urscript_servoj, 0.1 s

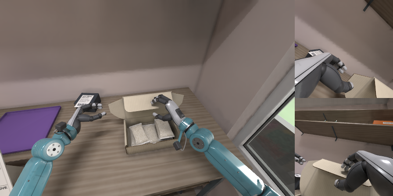R joints 18 28 -31 107 50 -3 0, 538 -68 195, 59 69 -43, 54 6 84, 40, tips 16 19 124, 22 73 123, 5 76 124. L joints 9 20 -5 111 46 -30 60, 553 174 187, 47 -87 -17, -88 -47 -1, 40, tips 15 -19 125, 21 -74 125, 4 -74 125. Torso joints 318. Base. Head -4 40. Camera 148 -6 584, 76 -6 -64, -7 -100 0
servoj([0.3225, 0.4836, -0.5334, 1.8686, 0.8800, -0.0446, 0.0051]) # right
rq_move(148) # right
set_thumb([0.016, 0.019, 0.124]) # right
set_index([0.022, 0.073, 0.123]) # right
set_middle([0.005, 0.076, 0.124]) # right
servoj([0.1604, 0.3504, -0.0863, 1.9294, 0.8095, -0.5277, 1.0511]) # left
rq_move(149) # left
set_thumb([0.015, -0.019, 0.125]) # left
set_index([0.021, -0.074, 0.125]) # left
set_middle([0.004, -0.074, 0.125]) # left
set_torso([0.318])
set_base([0.000, 0.000, 0.0000])
set_head([-0.0746, 0.6972])

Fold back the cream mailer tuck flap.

servoj([0.3507, 0.4809, -0.5585, 1.8161, 0.8972, -0.0507, 0.0163]) # right
rq_move(88) # right
set_thumb([0.016, 0.007, 0.123]) # right
set_index([0.021, 0.084, 0.126]) # right
set_middle([0.004, 0.087, 0.123]) # right
servoj([0.1615, 0.3498, -0.0865, 1.9283, 0.8095, -0.5279, 1.0510]) # left
rq_move(150) # left
set_thumb([0.016, -0.019, 0.125]) # left
set_base([0.000, 0.000, -0.0006])
